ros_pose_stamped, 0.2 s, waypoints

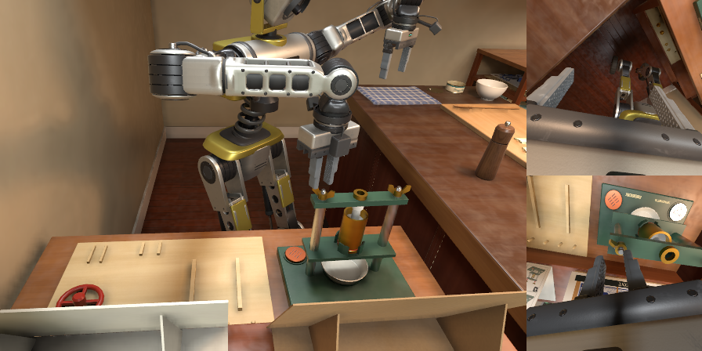R 449 -264 309, 0 0 -100, 28 96 0, 27. L 318 257 410, 0 0 -100, 0 -100 0, 110. Base. Camera 775 -802 703, -57 63 -54, 72 69 5
right_pose: {position: {x: 0.4486, y: -0.2636, z: 0.3093}, orientation: {x: -0.139, y: -0.990, z: 0.000, w: 0.000}}
right_gripper: {position: 0.0269}
left_pose: {position: {x: 0.3179, y: 0.2565, z: 0.4105}, orientation: {x: 1.000, y: 0.001, z: 0.000, w: 0.001}}
left_gripper: {position: 0.1100}
base: {forward: 0.0000, left: 0.0000, turn_left: 0.000}

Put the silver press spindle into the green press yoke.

right_pose: {position: {x: 0.4399, y: -0.2870, z: 0.3183}, orientation: {x: -0.069, y: -0.998, z: 0.000, w: 0.000}}
left_pose: {position: {x: 0.3177, y: 0.2562, z: 0.4108}, orientation: {x: 1.000, y: 0.001, z: 0.000, w: 0.000}}
base: {forward: 0.0000, left: -0.0001, turn_left: 0.000}
